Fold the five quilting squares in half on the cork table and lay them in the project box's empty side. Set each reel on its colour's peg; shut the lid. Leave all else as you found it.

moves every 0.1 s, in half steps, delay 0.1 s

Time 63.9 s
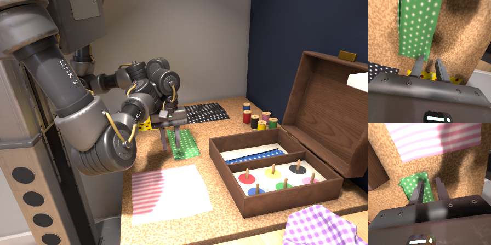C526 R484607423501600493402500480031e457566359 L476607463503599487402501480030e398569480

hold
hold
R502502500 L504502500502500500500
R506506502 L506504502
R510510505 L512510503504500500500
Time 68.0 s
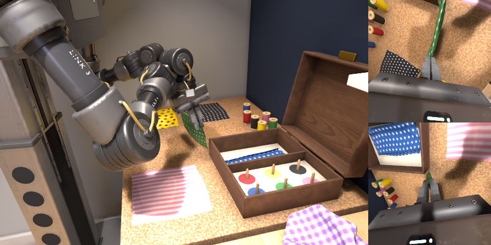C526 R509589424527596503413525458006e470561356 L491589460539591485414530458002e402570491

R566462500498470496500 L528460474484474495500
R564464500498470496500 L526464474486472495500
R564468502498468496500 L528466472484472495500
R562470502498468496500 L528472472486472497500
R562474504498468496500 L528476470486470499500
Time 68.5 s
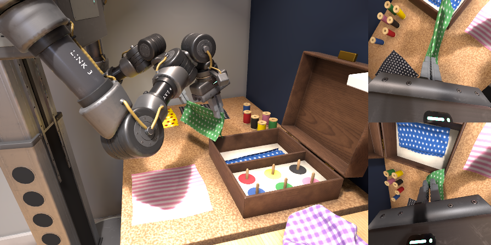C526 R527579424527596510429527435006e472560365 L499579454548587485430528435002e415571492

R560480504498468496500 L528480468486468499500
R558486504498468496500 L528486466488468501500
R556492502496468496500 L528492464488468503500
R554494503496468498500 L528496464488468507500
R550498503494468498500 L526498462485468509500
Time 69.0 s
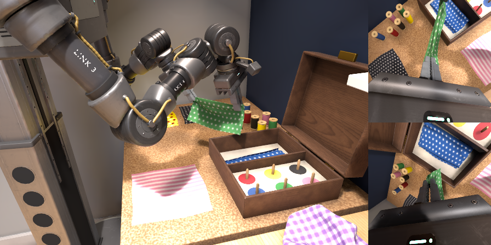C526 R541576424526595516450527418006e473557376 L506576446551586490449520416002e430571491

R544498503494470500500 L524498463483470509500
R542500503492472499500 L524498463479470509500
R538498502492472499500 L524498465478472507500
R536498504490472497500 L524500465478472507500
R534498502490474497500 L526500466478472505500
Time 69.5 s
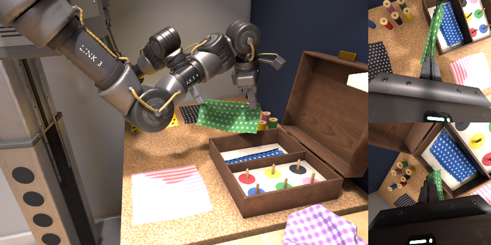C526 R550575425522596516470523407002e477553382 L512575438547587489469505405002e436570484

R534498502490474499500 L526498464478472505500
R534500502490474499500 L526498464478474505500
R532500502490474499500 L526498464476474502500
R532500502490474499500 L528502464476474502500
R530504502492472499500 L528506462476472500500
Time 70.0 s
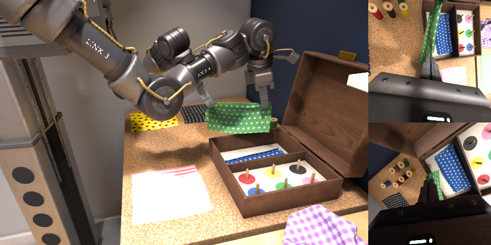C526 R558575426520597513492515401002e483548386 L518575429547587484492486401002e442568480

R530516500492472497500 L530516462478474503500
R528528498492474497500 L530526462478476503500
R524530498492478497500 L526530466480480505500
R518526497494482500500 L520528471484484503500
R510520499496486500500 L513520481488488501500
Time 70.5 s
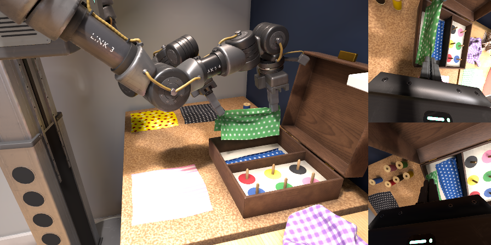C526 R566580426518598510513508401002e487544389 L525579420549584478513468406002e449566482

R506512498496492500500 L509514489492492499500
R504506500498496498500 L504506494
L500502496498500500500
hold
hold
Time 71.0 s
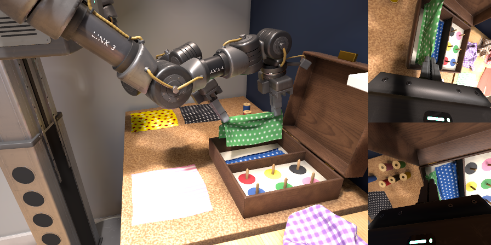C526 R567583425518598509520505402002e488543389 L527583417550583476519462409002e451566483

hold
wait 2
R500502502 L500502502
R500506504498500500500 L500506504502500502500
R498512506 L499512508504500502500
R497518508496500500500 L499518508
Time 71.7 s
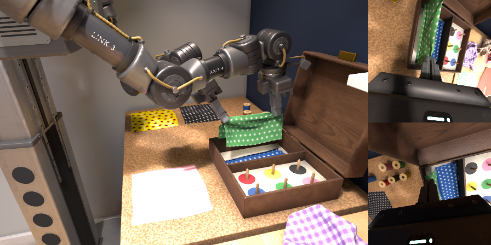C526 R567583426518598509520505402002e488543389 L527583417550583476519463409002e450566483

R499526508496500500500 L499526510506500500500
R501532508496500500500 L499532508506500500500
R502536502 L502536502506500500500
R502536494500500502500 L503536492504500502500
R505532484502500502500 L505532484504500500500
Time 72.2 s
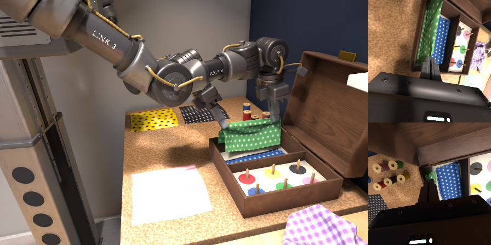C526 R567590427518598506520502402002e488542390 L527590419549585480519467407002e453565487

R508528476504500502500 L506528476
R506526470 L506524472502500500500
R506522468 L506520468
R506518468502500500500 L506518466500500504500
R506516466 L506518466500502504500
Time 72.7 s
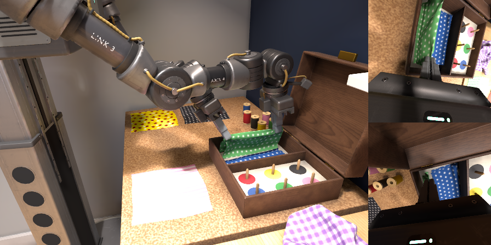C526 R569597421517598508520504402002e488543387 L529597413549585482519469407002e458563485

R506518466 L506516466500502504500
R506518466 L506518468500502504500
R506520468 L506520468500502504500
R506522470 L506522470502502504500
R506526474 L506524474502502504500
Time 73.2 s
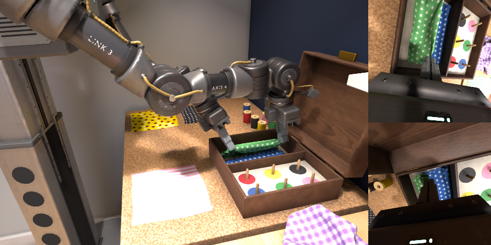C526 R570601413516598508520505402002e488545384 L531602405545587481519470407002e461561477

R505528478 L503528478502500504500
R503528484 L501528484502500504500
R503524490 L501524490
R500518494 L500516494
R500510498 L500510498500500502500
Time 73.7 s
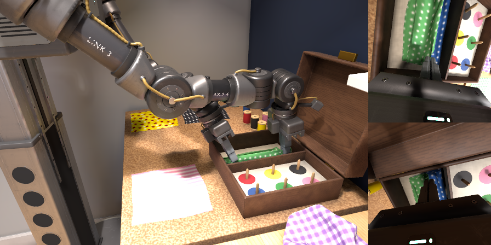C526 R571608409516598508520505402002e488545382 L531608401542589482519472406002e462560473

hold
hold
hold
R500500500500500500508 L500500500500500500508
hold
hold
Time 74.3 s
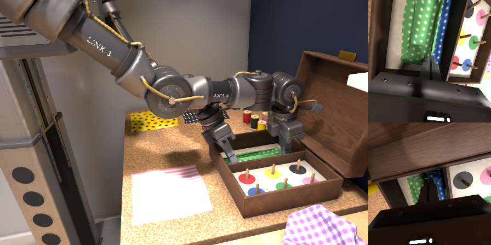C526 R571609409516598508520505402002e488545382 L531609401542589482520472406002e462559473

hold
R500498502500500500506 L500500500500500500506
hold
R500496502 L500496502500500498500
R500492500 L498490502
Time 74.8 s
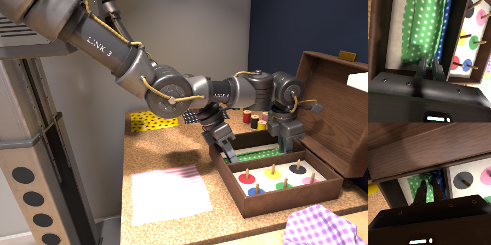C526 R571609409516598508520505402016e489545382 L531609401542589482520472406016e462559472

R500482500 L498482502498500496500
R498474500 L500472500496498494500e505500514
R498464502500500500506 L500464502495498492506e505500520
R498456506 L500454504495498492500e505500522
R500458506 L498460506494498494506
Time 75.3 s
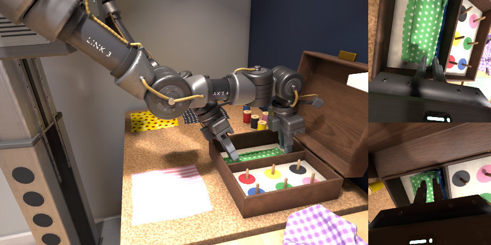C526 R571604409516598508520505402021e488545382 L531604401545587481519470407017e462560475

R498470506 L498470506
R496480506500500500503 L493482510
R494480508 L491480513500500498500
R493472512502500498503 L487474519500500498505
R489466513502500496500 L482466525500500496500
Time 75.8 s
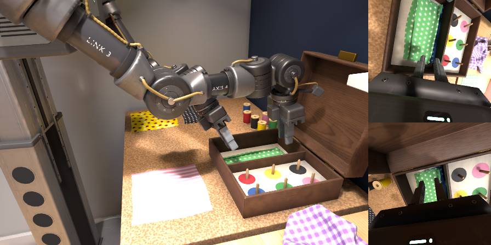C526 R570596411516598508520505402028e487546383 L530596403549585479519467408027e461561480

R487464513500500496500 L480464527
R487468511 L483466523498498498500
R491474509500500498500 L489474515
R496484506 L493484512500498498500
R498490504500500498503 L496492506502500498503
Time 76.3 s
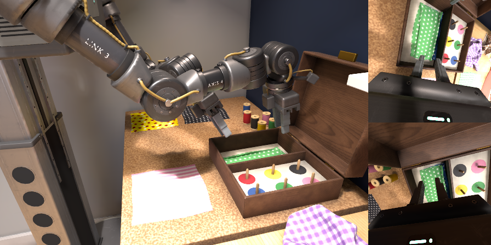C526 R568588414519598509520505402028e485547383 L526588409550584479519465408028e459562484

R500496502500500500500
L500498500
hold
L500500500
hold
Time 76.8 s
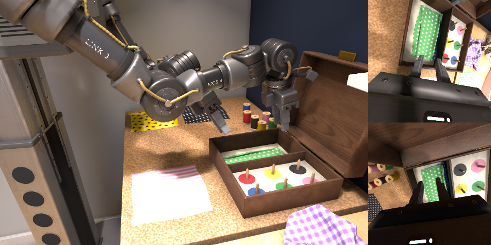C526 R568588414519598509520505402031e485547383 L526588409551584480519466408031e459562485

hold
R498500500 L496500506500502500500
R494500498500502500503 L489500511504506502500
R488500495 L479502523508512503500
R482498495500504500503 L470502532512516503500
R474500492500508500500 L459504545516522501500
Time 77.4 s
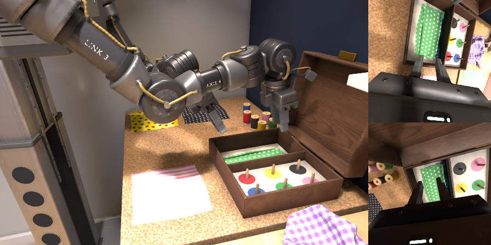C526 R566588413519598509519505402037e484549382 L522588413548585480513470405031e455564486

R469500490500512500504 L450506555520528501500
R465500488500514500500 L444508561522530501500
R461500487502514500505 L442508560522532501500
R457500489502516500500 L444508559520532501500
R455502489502518500504 L442510558520534501500
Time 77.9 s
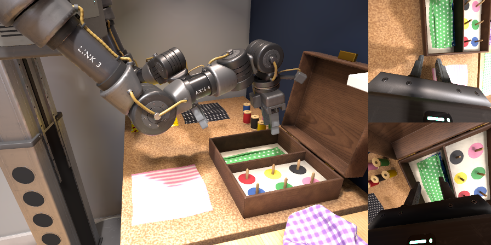C526 R557588411521598508508506400046e477555378 L510589427543589483489486402031e439569490

R451500489500522500500 L440510558518534501500
R447500489502524500506 L440512558516534499500
R441500488502526502500 L440512558514534499500
R439502488504528502505 L440514556514536501500e402502490
R435504488506532500500 L443516552514534503500e401496478
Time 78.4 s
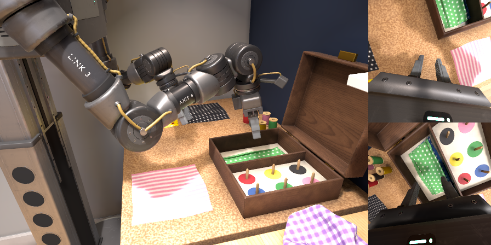C526 R546588408521598505490507401061e471559372 L497592439539591483463498407031e421571491

R431506488506536500505e467520448 L443518548514534503500e407492478
R431506488506536502500e471516446 L447516545514532501500e419488485
R431506488508536503504e475514448 L449516545512532501500e425486485
R433508490508536503500e471512450 L453516543512530501500e433484484
R432508492508538501504 L453518541512528503500e437484484
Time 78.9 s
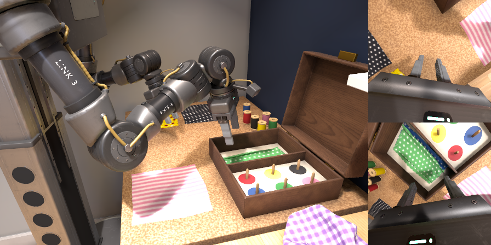C526 R528589405522597504459513410070e462565357 L482596452531593482437506422031e395568485

R432510492506538500500 L454516537510528503500e443482484
R433512490506536500504 L456516537510528503500e445480482
R435512490506536502500 L458516537510526503500e447478477
R432512492506536502505 L457516539508526503500e452478471
R432514494504538504500 L457514541506526502500e454476461
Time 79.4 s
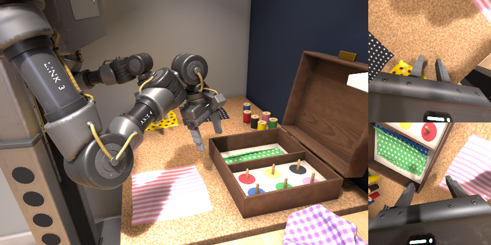C526 R513591403523597502435517426083e458565347 L473600460526595483423510437031e384564480

R430516494504536504503 L457514541506528502500e461478457
R432518496501536508500 L459514541506526504500e472482474
R432522498501536510503 L459514541506526504500e478488493
R434524500501536514500 L461512542504524504500e484492501
R434528502501534514504 L461512540504524504500e488496507
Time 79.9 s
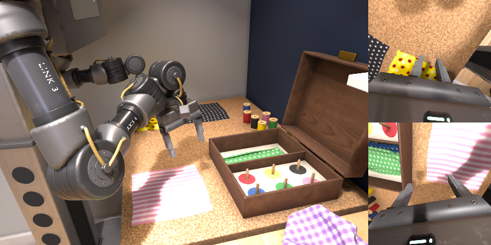C526 R495596402516599497414513452089e454565339 L462603470519596481410509458031e375559472

R434532502501534516500 L464512538504522506500e492496507
R436538502501534516500 L464512536506522506500e492496505
R442550502503532516500 L468510534504520506500e494496504
R450560503503526514500 L472510528504518504500e494498506
R466562502501516510500 L483506519502512504500
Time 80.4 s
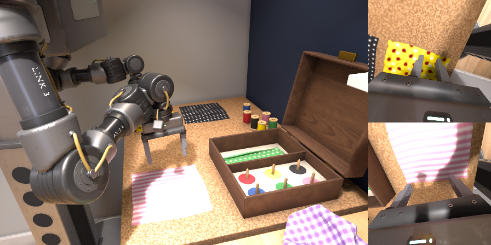C526 R482605403504600496403503475093e447567339 L454606478512597481404506473031e373558472

R484558501500508504503 L491504509
R496544500
R500528498
R502512498
R500504500
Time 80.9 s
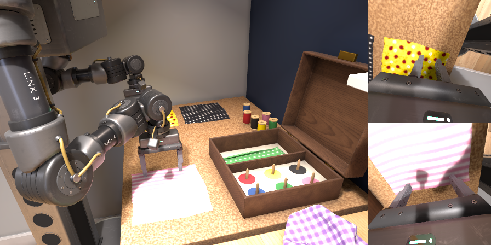C526 R478616403501600496402500480095e438569342 L452606480510598481403505476031e373558473

hold
R500504500500500500497 L500500500
R500504500500500500490
R500504500500500500490
hold
R500504500500500500509
hold
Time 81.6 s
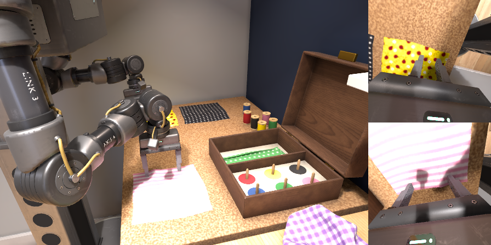C526 R478616403501600497402500480086e438569342 L452606480510598481403505476031e373558473

hold
R498504504
R496504508
R495504520
R492504530
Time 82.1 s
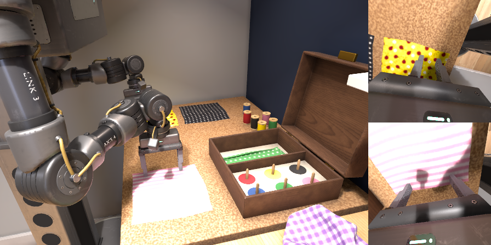C526 R478616403501600497402500480095e438569342 L452606480510598481403505476031e373558473

R491504542
R489504549
R489504553
R488504555
R489504553
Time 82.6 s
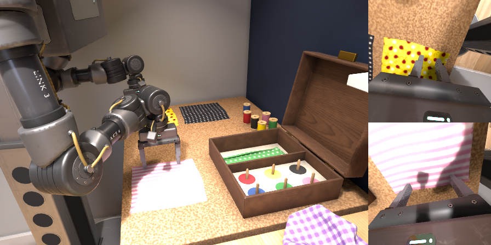C526 R476616413501600496402500480095e441570348 L452606480510598481403505476031e373558473

R488504555
R489504553
R489504553
R489504553
R489504553
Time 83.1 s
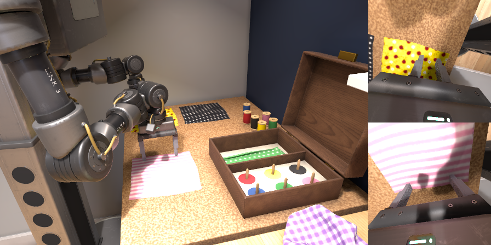C526 R474616426501600496402500480095e444570359 L452606480510598481403505476031e373558473

R488504555
R489504553
R489504545
R491504540
R494504528
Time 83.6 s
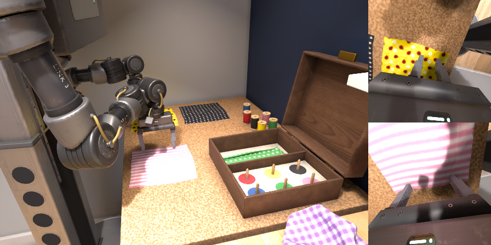C526 R471616436501600496402500480095e445569368 L452606480510598481403505476031e373558473

R495504520
hold
hold
R500504504
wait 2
R500498502
R500490500500498500496 L500500500
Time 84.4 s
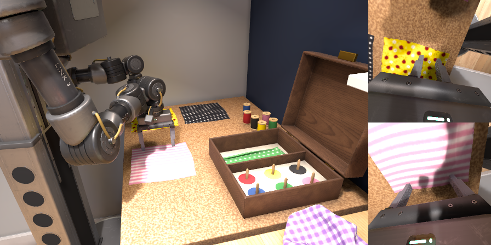C526 R471616439501600496402500480095e445569371 L452606480510598481403505476031e373558473

R499476490 L500500494
R498468476500500500484 L499500486
R493472453 L498502464502502500500
R486480433500500500487 L498502442504502502500
R481486423 L495502426504502502500
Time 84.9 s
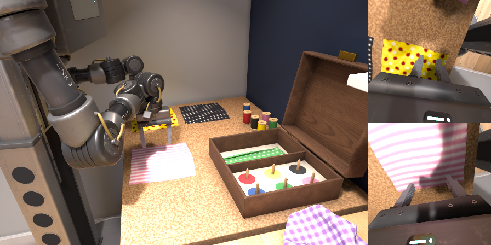C526 R470611435501600497402500480079e448569366 L452607477510598481403505477031e372558474

R477492422500500500488 L493502421504500502500
R477496422 L493504417504502502500
R475498422500500502491 L495506418504502502500
R475502422 L495508416502502504500
R475504422498500500492 L493512415502502504500
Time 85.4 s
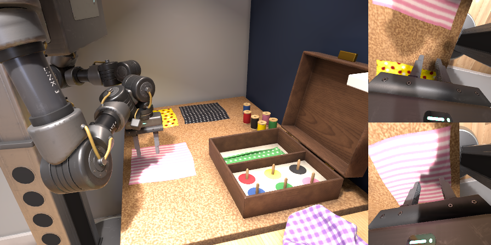C526 R464609415501600497402500480045e445568343 L451608457507599486402504478031e378562496

R475508426 L493514417504502504500
R475512428500500500496 L493516421504502504500
R476514438 L496516430502502506500
R479512451e481486449 L496514442502500506500
R486510465 L497510458
